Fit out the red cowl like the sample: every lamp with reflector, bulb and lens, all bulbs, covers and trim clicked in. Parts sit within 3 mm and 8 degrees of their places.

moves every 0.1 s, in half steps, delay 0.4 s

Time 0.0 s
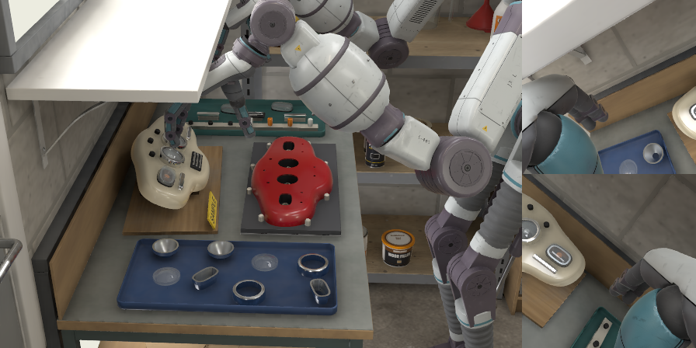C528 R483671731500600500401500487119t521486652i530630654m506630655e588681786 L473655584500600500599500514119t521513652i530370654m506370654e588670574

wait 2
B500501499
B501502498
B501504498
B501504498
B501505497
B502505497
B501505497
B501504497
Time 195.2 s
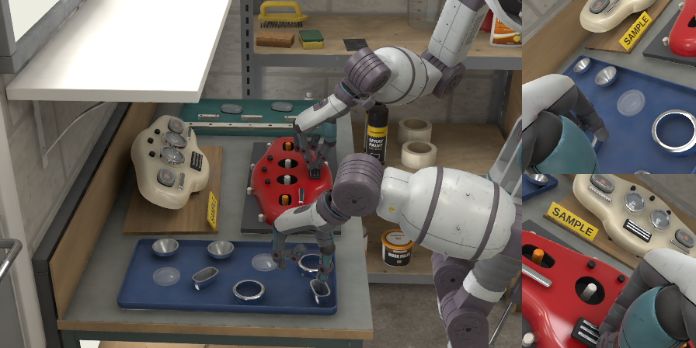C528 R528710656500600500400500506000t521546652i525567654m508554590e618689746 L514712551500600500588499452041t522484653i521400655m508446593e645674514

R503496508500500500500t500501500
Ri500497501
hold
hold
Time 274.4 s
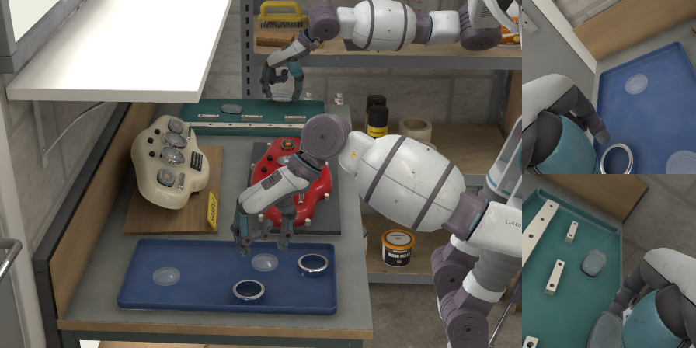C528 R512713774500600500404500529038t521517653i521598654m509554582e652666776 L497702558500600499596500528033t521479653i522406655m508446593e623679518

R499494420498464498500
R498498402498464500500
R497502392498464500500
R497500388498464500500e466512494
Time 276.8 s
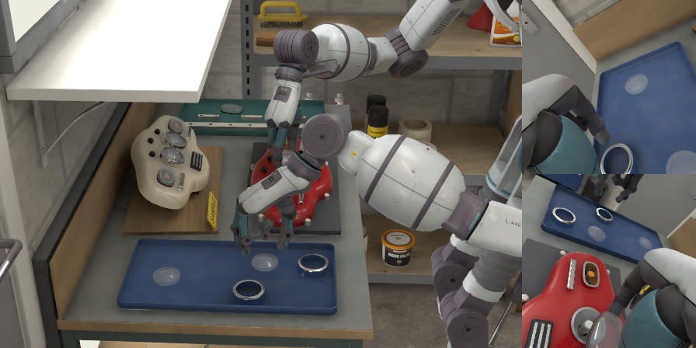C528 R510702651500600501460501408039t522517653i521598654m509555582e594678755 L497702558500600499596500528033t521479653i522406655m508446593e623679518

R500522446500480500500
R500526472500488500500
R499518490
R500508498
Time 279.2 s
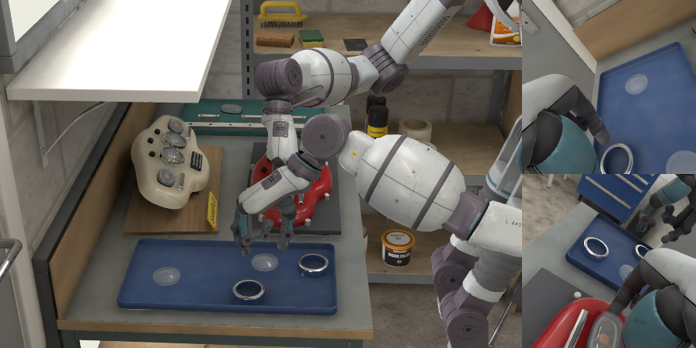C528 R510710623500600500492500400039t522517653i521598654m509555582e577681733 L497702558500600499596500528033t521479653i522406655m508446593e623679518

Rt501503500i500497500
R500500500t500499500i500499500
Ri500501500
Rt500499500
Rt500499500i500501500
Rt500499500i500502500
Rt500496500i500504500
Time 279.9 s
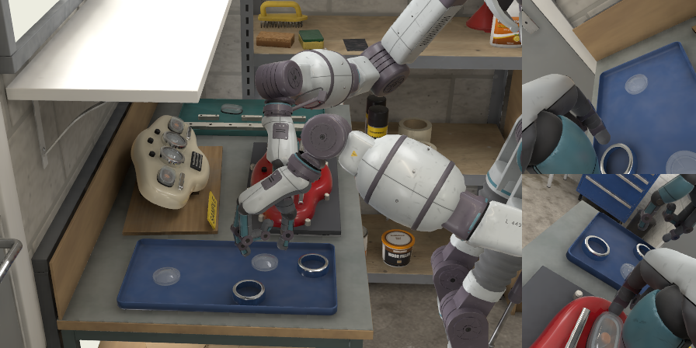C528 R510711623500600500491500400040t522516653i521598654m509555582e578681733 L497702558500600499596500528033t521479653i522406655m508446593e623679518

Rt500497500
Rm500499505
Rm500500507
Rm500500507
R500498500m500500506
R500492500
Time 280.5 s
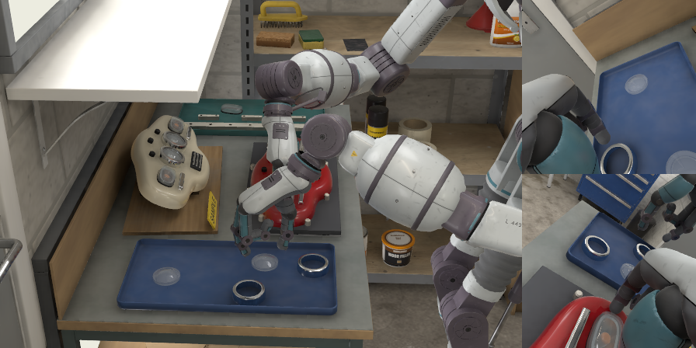C528 R510711623500600500491500400046t522513653i521602654m509555582e578681733 L497702558500600499596500528033t521479653i522406655m508446593e623679518

R500480500m500500503
R498474500
R496476500
R496486500
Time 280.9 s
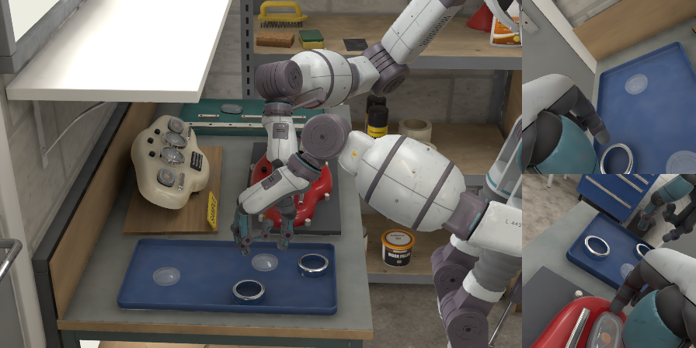C528 R510711623500600500491500400046t522512653i521603654m509554591e578681733 L497702558500600499596500528033t521479653i522406655m508446593e623679518

hold
hold
hold
Rt500504500i500496500
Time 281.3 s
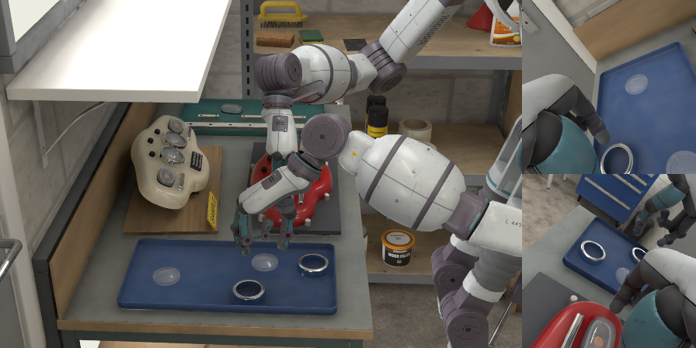C528 R509706623500600500491500400046t522512653i521603654m509555593e576680733 L497702558500600499596500528033t521479653i522406655m508446593e623679518

Rt500507500i500493500
Rt499510500i500490501
Rt500511500i501489501
Rt500510500i501489500
Rt500509500i501489500
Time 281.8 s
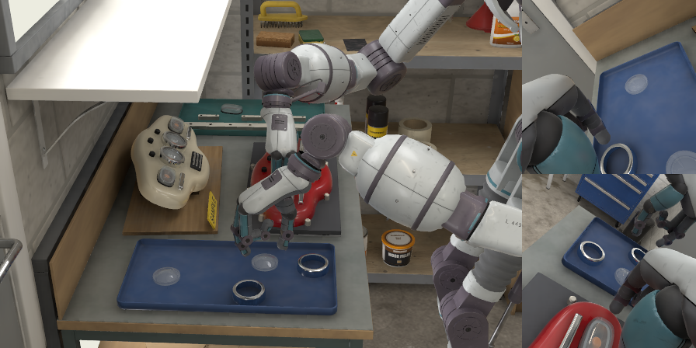C528 R509706623500600500491500400043t522514653i521600654m509555593e575680733 L497702558500600499596500528033t521479653i522406655m508446593e623679518

Rt500509500i501494500
Rt500504500i501495500
Rt501503499i501494499m500500499
Rt500500499i500498500m499500500
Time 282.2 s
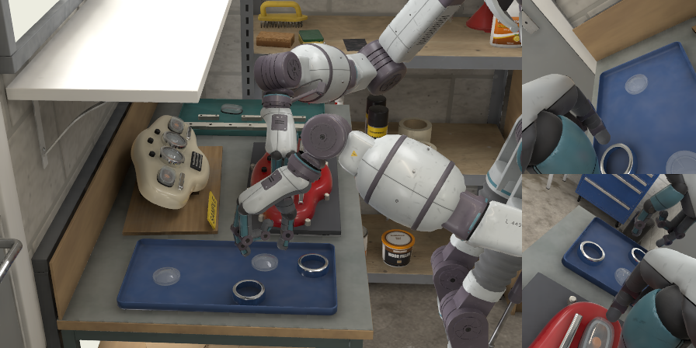C528 R509706623500600500491500400024t521527653i522587655m509555593e575680733 L497702558500600499596500528033t521479653i522406655m508446593e623679518

Rt500503500
Rt500505499i500495499m500500499
Rt500499501i500501500m500500501
Rt500500501m500500501
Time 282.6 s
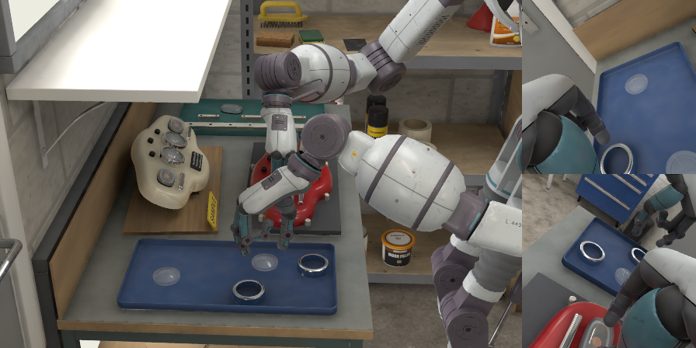C528 R509706623500600500491500400014t522533653i524579655m509555592e575680733 L497702558500600499596500528033t521479653i522406655m508446593e623679518

Rm500500501
R502504502498500500500
R502506502
R502508502
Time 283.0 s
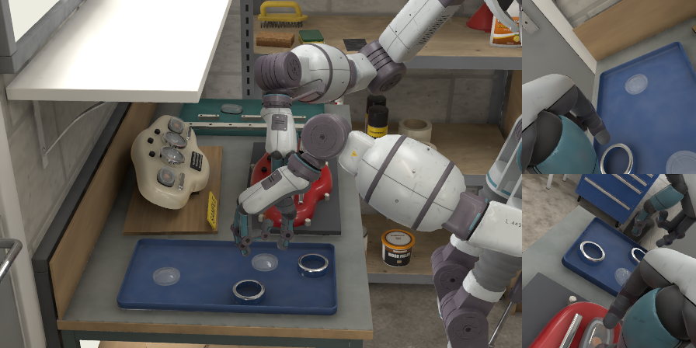C528 R509706623500600500491500400013t522534653i523579655m508555593e575680733 L497702558500600499596500528033t521479653i522406655m508446593e623679518

hold
R500504500
hold
R500504500
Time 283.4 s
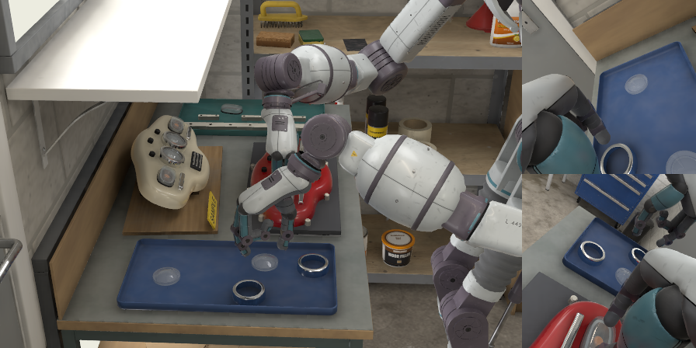C528 R509707623500600499491499400012t522535654i523580655m508555593e576680734 L497702558500600499596500528033t521479653i522406655m508446593e623679518

Rt499501499i499500500
R500508500
R500518500
R500528500i500499500
R500538502t500502500
R500546502t500504499i500497499m500500499
R500550502t501506499i501494499m500500497
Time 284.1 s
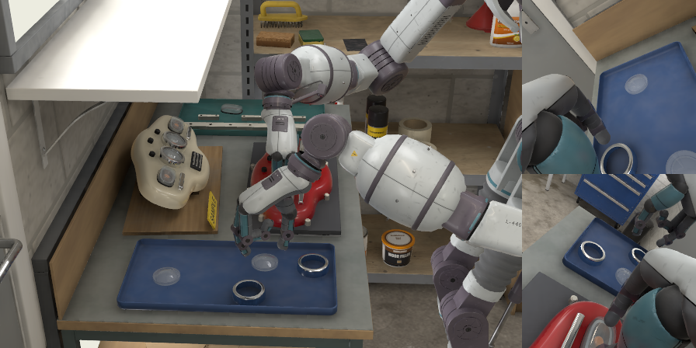C528 R509707623500600499491499400013t521534653i523581655m508555593e577680734 L497702558500600499596500528033t521479653i522406655m508446593e623679518

R500552502m500499496
R500552504i501495499m500500496
Rm500500497
R494504500500500500500 L494504500
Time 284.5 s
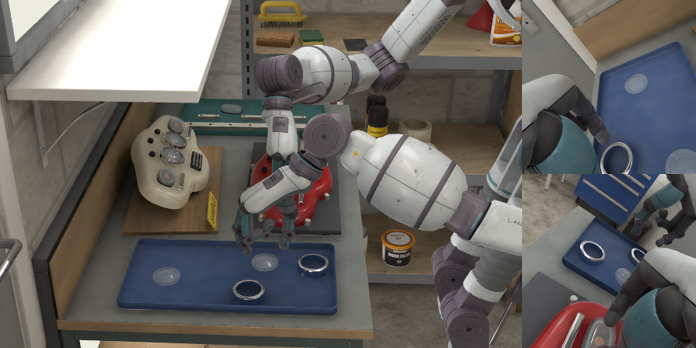C528 R509708623499600499491499400014t521534653i523580654m508555593e577680734 L498702558500600499596500528033t521479653i522406655m508446593e624679519

hold
R494504498
hold
hold
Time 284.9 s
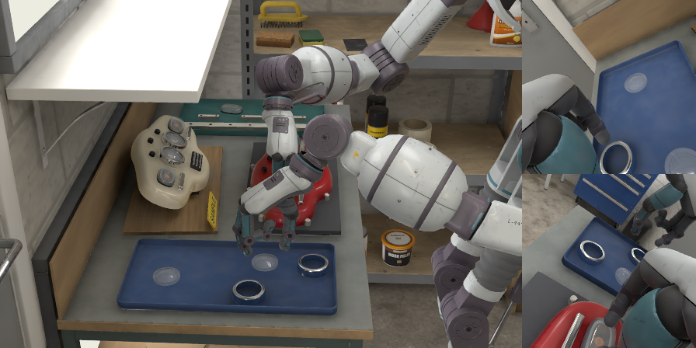C528 R509708623499600499491499400014t521534653i523580654m509555588e577680733 L498703558500600499596500528033t521479653i522406655m508446593e624679519

hold
Rt499499500i499503501m500500501
Rt498488500i498516501m500500503
Rt499480500i498524500m500499504
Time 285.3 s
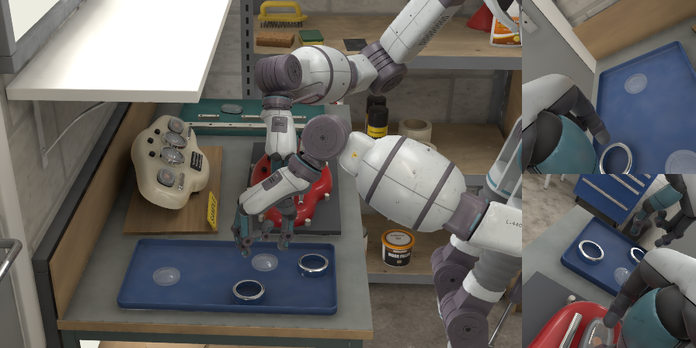C528 R509707622499600499491499400012t523534653i524578654m509554588e576681733 L497703558500600499596500528033t521479653i522406655m508446593e624679519

Rt499479500i499520500m500500503
Rm500500503
Rt500495500
Rt500499500m500500501
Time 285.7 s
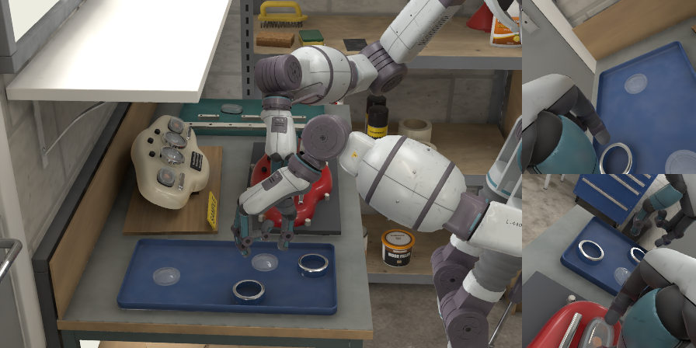C528 R509708622499600499491499400022t522529653i522588655m509554590e576680733 L497703558500600499596500528033t521479653i522406655m508446593e624679519

Rt500501500
hold
hold
R502498500
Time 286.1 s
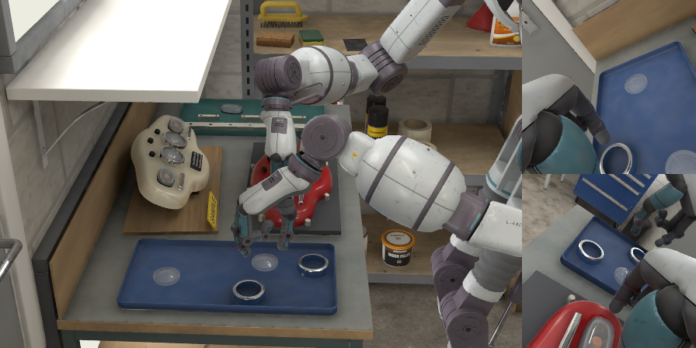C528 R508708622499600499491499400046t522512653i522603655m509554593e576681733 L497703558500600499596500528033t521479653i522406655m508446593e624679519

R502496500
R502494502502500498500
R502496504
hold
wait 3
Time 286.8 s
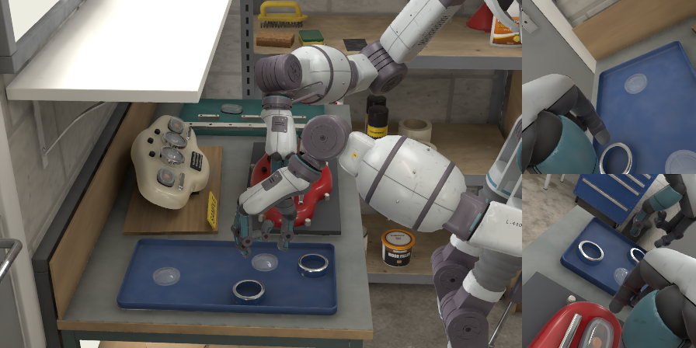C528 R509707623499600499491499400046t522512653i522603655m509554593e576680733 L497703558500600499596500528033t521479653i522406655m508446593e624679519

R497488516500504500500
R492478534500510500500
R486480559500522500500
R483492579500530498500
R479498599500534500500
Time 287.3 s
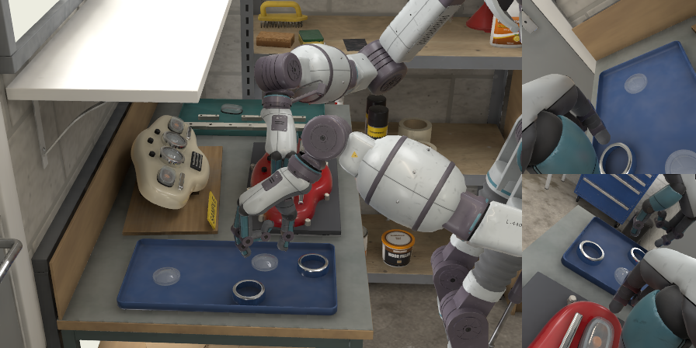C528 R509707623500600500491500400046t522512653i522603655m509554593e576680734 L497703558500600499596500528033t521479653i522406655m508446593e624679519

R477500609500536500500
R475502613500538500500
R473502612502538500500
R475502613502538500500e555488552
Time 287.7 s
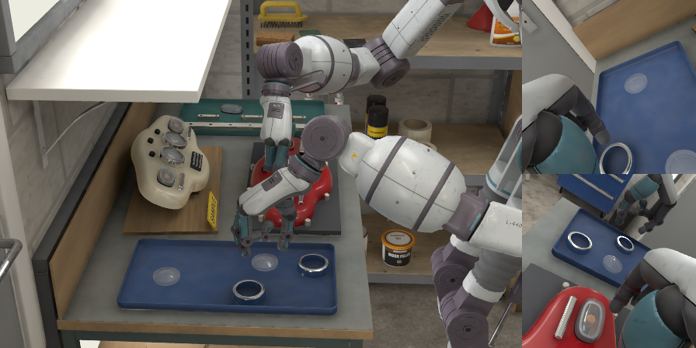C528 R506703634500600500477500403046t522513653i522603655m509554593e580679741 L497703558500600499596500528033t521479653i522406655m508446593e624679519

R474502615502538500500e555486546
R475504613500536500500
R473502612502536500500
R475504613502538500500
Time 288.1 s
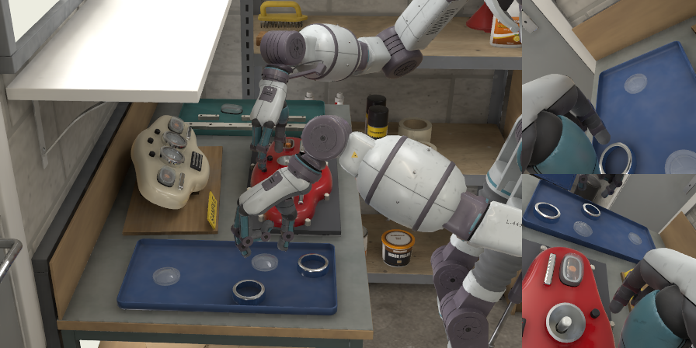C528 R501703657500600500452500412046t522513653i522603655m509554593e591676755 L497703558500600499596500528033t521479653i522406655m508446593e624679519

R475500613502538502500
R475502613502538502500
R475500613502536500500
R475502613502536500500e529490520
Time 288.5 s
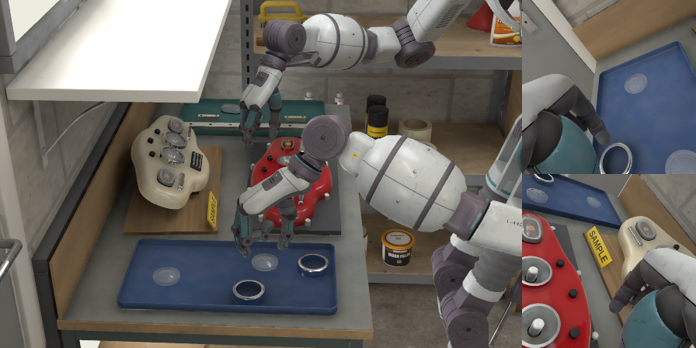C528 R496703681501600500430500428046t522513653i522603655m509554593e602673765 L497703558500600499596500528033t521479653i522406655m508446593e624679519

R473502612500538500500e527494514
R473502612502538500500
R473500612502538500500
R475502611502538500500
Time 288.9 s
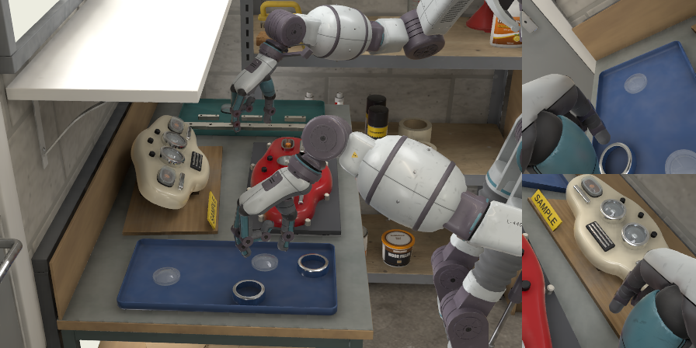C528 R490703705500600500414500450046t522513653i522603655m509554593e610669772 L497703558500600499596500528033t521479653i522406655m508446593e624679519

R475502613502538500500
R475500613502536502500
R475502609502536502500
R478504597502538500500
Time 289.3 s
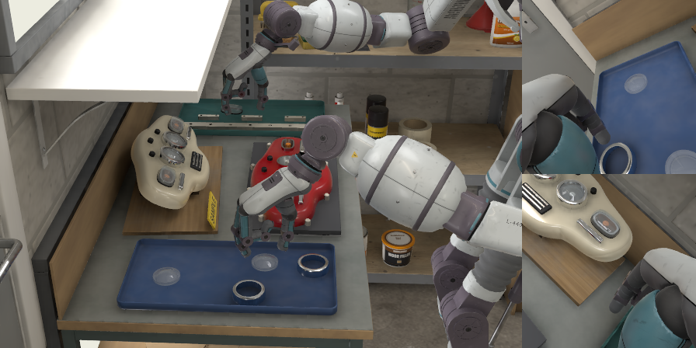C528 R484703728500600500403500475046t522513653i522603655m509554593e615667775 L497703558500600499596500528033t521479653i522406655m508446593e624679519

R481510581502540500500
R481530573502536500500
R484554565504528500500
R489558545504522500500
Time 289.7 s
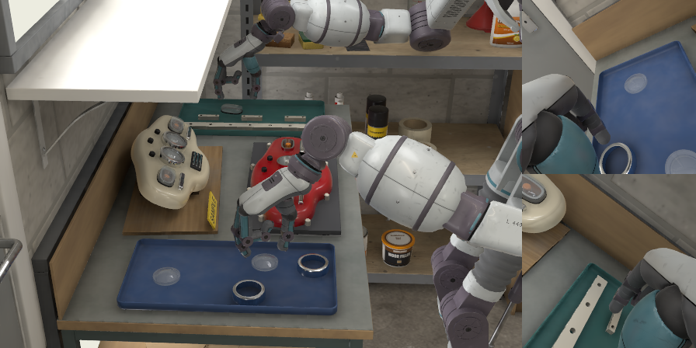C528 R479703752500600499400500502046t522513653i522603655m509554593e616666777 L497703558500600499596500528033t521479653i522406655m508446593e624679519

R495550522502516500500
R498530504502510500500
hold
R500502496
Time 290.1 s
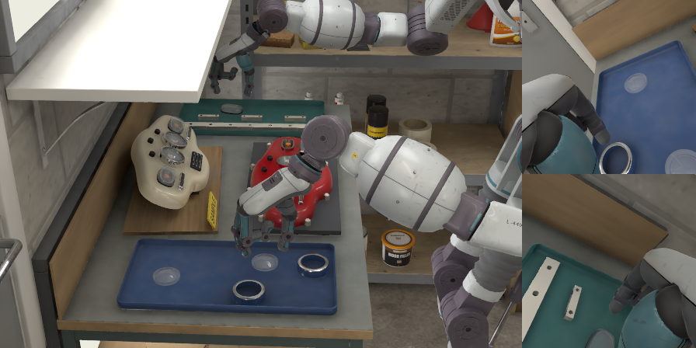C528 R475709769500600499404500527046t522513653i522603655m509554593e614669773 L497703558500600499596500528033t521479653i522406655m508446593e624679519

hold
L500500500
hold
R500508500
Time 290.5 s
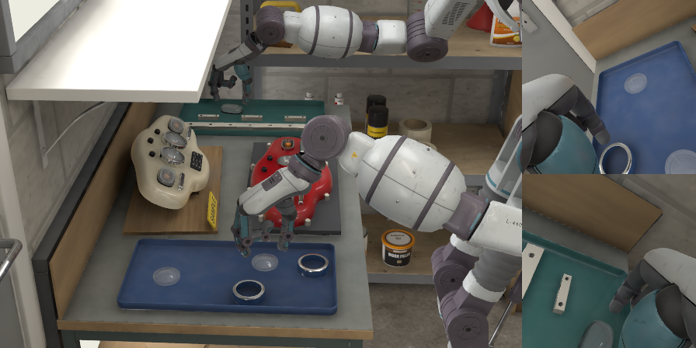C528 R475715772500600500406500535046t522513653i522603655m509554593e614672770 L497703558500600499596500528033t521479653i522406655m508446593e624679519

R500520502
R500532504498500500500
R500532502
R500526502
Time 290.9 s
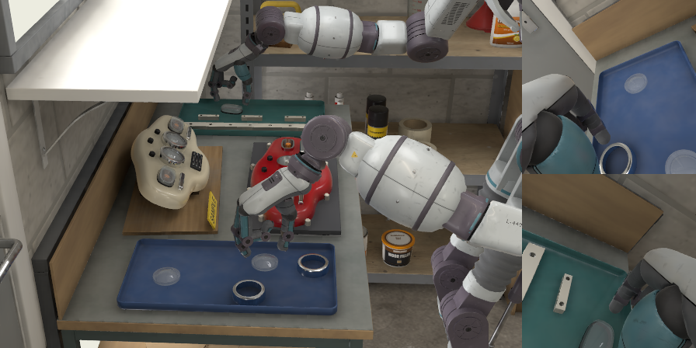C528 R475716771500600501406500535046t522513653i522603655m509554593e614672770 L497703558500600499596500528033t521479653i522406655m508446593e624679519

R500512500
hold
Ri499501500
hold
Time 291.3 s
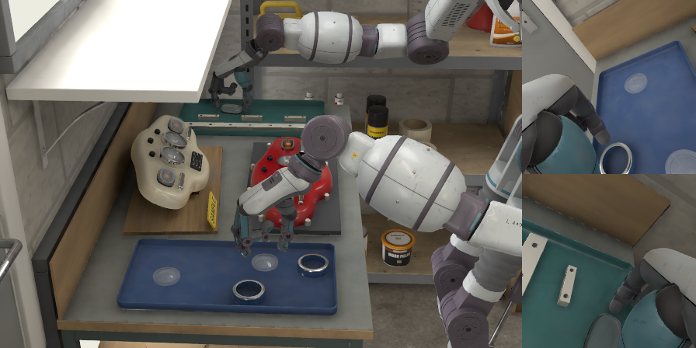C528 R474722772500600500406500534046t522513653i522603655m509554593e614673768 L497703558500600499596500528033t521479653i522406655m508446593e624679519

Rt500504500i500497500
Rt500505500i500495500
Rt500505500
Rt500505500
hold
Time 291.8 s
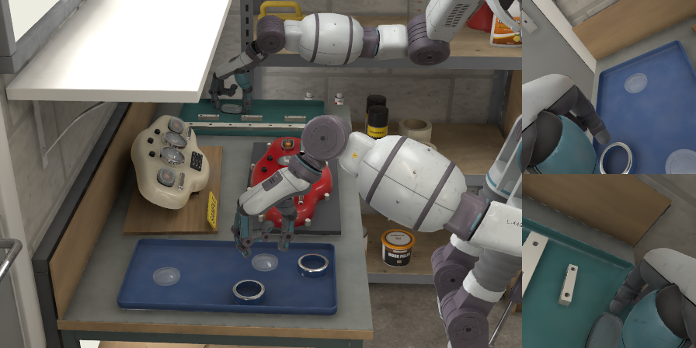C528 R475722772499600500406499534046t522513653i521603655m509554593e615673768 L497703557500600499596500528033t521479653i522406655m508446593e624679519

Rt500504500
Rt500504500i500495500
hold
Rt500504500
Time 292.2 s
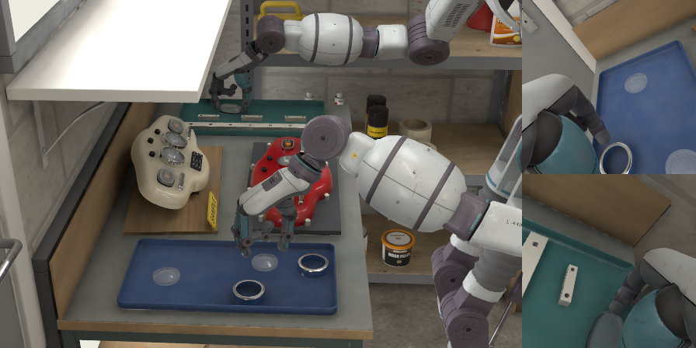C528 R474722772499600500406499534041t521517653i521602655m509554593e614673768 L497703558500600499596500528033t521479653i522406655m508446593e624679519

Rt500502500i501497500m500500499
Rt500504500i501495500m500500496
hold
Rt500505500i501494500m500500496
Rm500500496
hold
Rt500504499m500500496
hold
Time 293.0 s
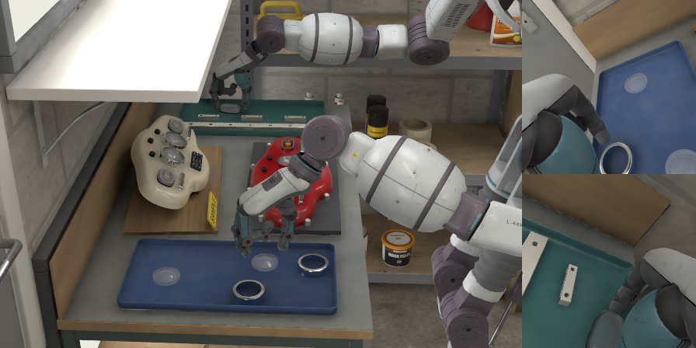C528 R474722772499600500406500535038t522519653i521601655m509554589e614673768 L497703558500600499596500528033t521479653i522406655m508446593e624679519

Rm500500497
hold
hold
hold
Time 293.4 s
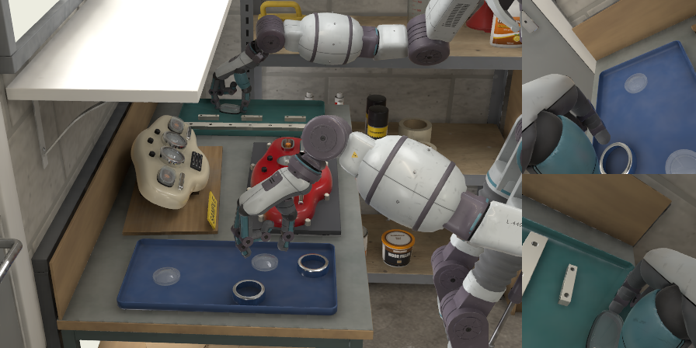C528 R474722772500600500406500535037t522520653i522601655m509554585e614673768 L497703558500600499596500528033t521479653i522406655m508446593e624679519

hold
R502500500
R502498500
R500492500
R500482500
R500476500
R500476500
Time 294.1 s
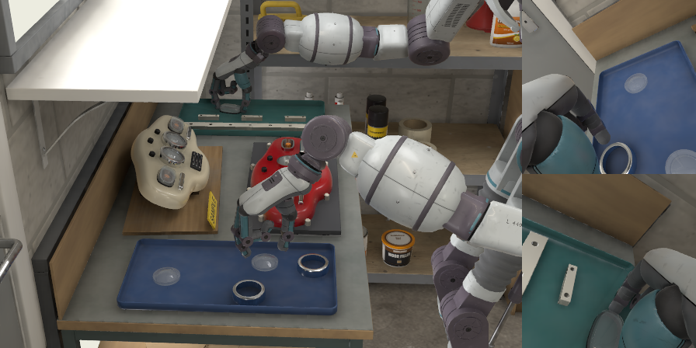C528 R475722772499600500406500535037t521520653i522601655m509554583e615673768 L497703558500600499596500528033t521479653i522406655m508446593e624679519

R500480500
R500484500
R500490500
hold
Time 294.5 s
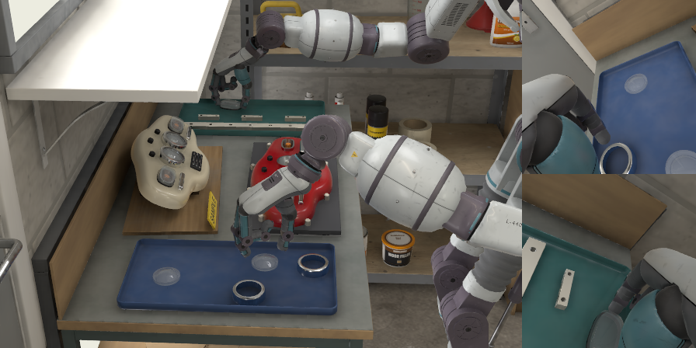C528 R475718772500600500406500535037t521520653i522600655m509554583e614672769 L497703558500600499596500528033t521479653i522406655m508446593e624679519

hold
hold
hold
Rt501505500i500495499m500501499
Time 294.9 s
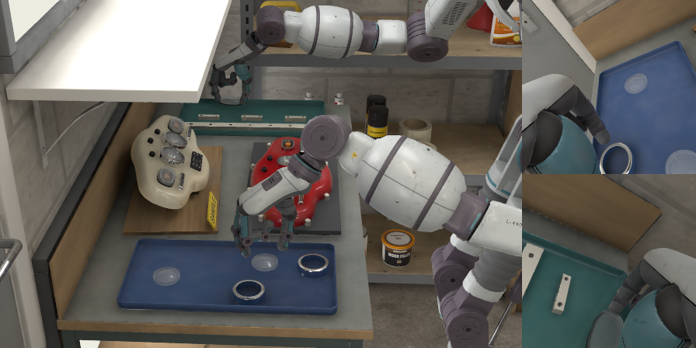C528 R475715772500600500406500535037t521520653i522600655m509554583e614672770 L497703558500600499596500528033t521479653i522406655m508446593e624679519

R502500494500496500500
R507496484500490500500
R514488473500482500500
R521482461500474500500
R523476451500466500500
R526478446500462500500
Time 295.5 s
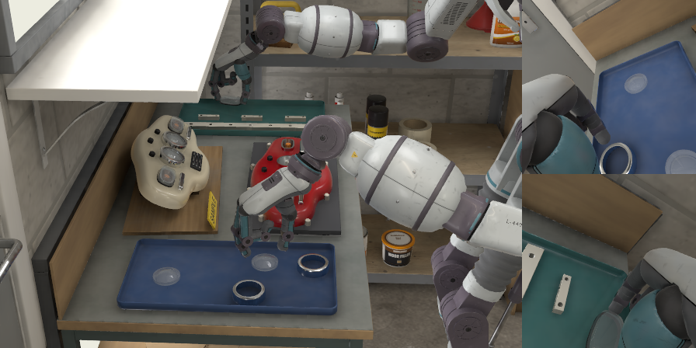C528 R475715771500600500405500533038t522519653i521600654m509555582e615671771 L497703558500600499596500528033t521479653i522406655m508446593e624679519

R526478446498462500500
R528478446498462500500
R528478446498462500500
R528482444498462498500
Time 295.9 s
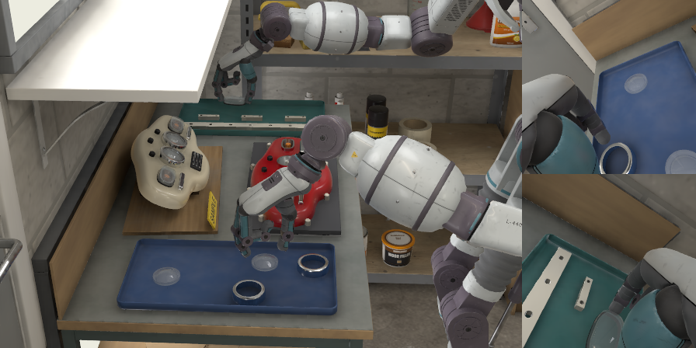C528 R479711762500600501401500513038t522520653i521600654m509555582e619667776 L497703558500600499596500528033t521479653i522406655m508446593e624679519

R528484442498462498500
R526484444498462500500
R526488444498462500500
R528490444498462498500
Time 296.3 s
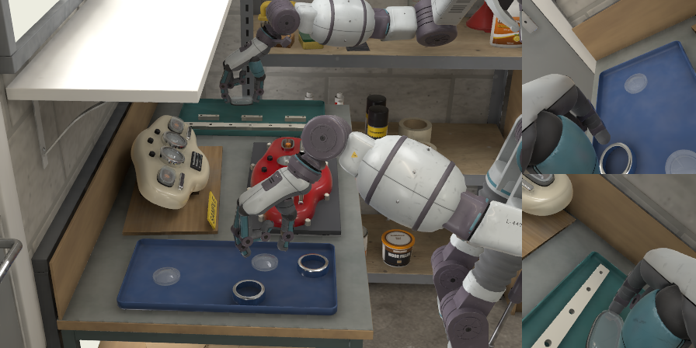C528 R484707752499600501401499489038t522520653i521600654m509555582e621663780 L497703558500600499596500528033t521479653i522406655m508446593e624679519

R528492444498462498500
R528494442498462498500
R526494442498462500500
R526496442498462500500
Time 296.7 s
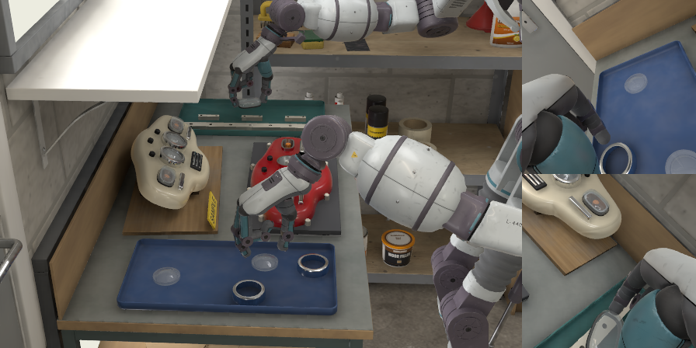C528 R490704740499600501407500462038t522520653i521600654m509555582e622658785 L497703558500600499596500528033t521479653i522406655m508446593e624679519

R528498442498462498500
R528498444498462498500
R526498446498462500500e481508491
R526502446498462500500
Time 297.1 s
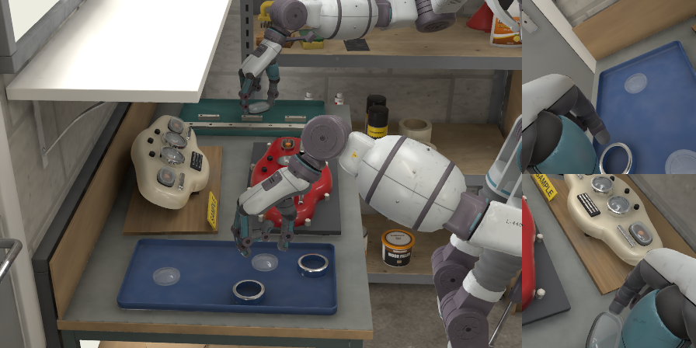C528 R496703728500600501421500439038t522520653i521600654m509555582e620656787 L497703558500600499596500528033t521479653i522406655m508446593e624679519

R526504442500462498500
R528504440500462498500
R530508438498462498500
R530510438498464498500
